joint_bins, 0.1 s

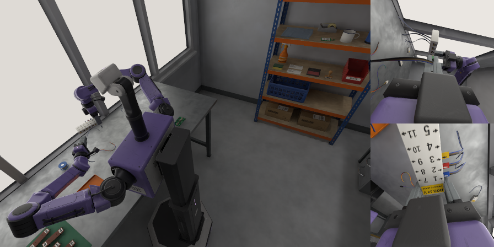R joints 130 35 59 93 -28 -100 16, 521 -164 268, 0 0 -100, 88 -47 0, 55. L joints 111 49 52 129 141 -38 -118, 495 -6 264, 59 -81 0, 0 0 100, 3. Torso joints 753. Base. Camera -405 478 1074, 31 -65 -69, -93 -34 -10

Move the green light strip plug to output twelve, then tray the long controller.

135 127 125 136 130 133 147 121 127 125 130 123 127 129 130 0 128 128 128 128
